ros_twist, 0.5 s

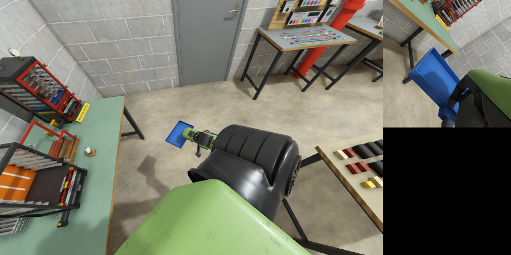R 371 -347 798, 22 -30 -93, 97 19 17, 5, tips 16 32 107, 19 60 109, 6 44 66, -10 37 59. Base. Head -49 57. Camera 96 -54 1521, 36 -42 -83, -76 -65 0

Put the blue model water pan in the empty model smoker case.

twist: {linear: {x: 0.000, y: 0.002, z: 0.000}, angular: {x: 0.00, y: 0.00, z: 0.00}}
gripper: {position: 0.000}
thumb: {thumb_x: 0.000, thumb_y: 0.000, thumb_z: 0.000}
index: {index_x: 0.000, index_y: 0.000, index_z: 0.000}
middle: {middle_x: 0.000, middle_y: 0.000, middle_z: 0.000}
ring: {ring_x: 0.000, ring_y: 0.000, ring_z: 0.000}
cmd_vel: {linear: {x: 0.000, y: 0.000}, angular: {z: 0.548}}
head: {pan: 0.00, tilt: 0.00}
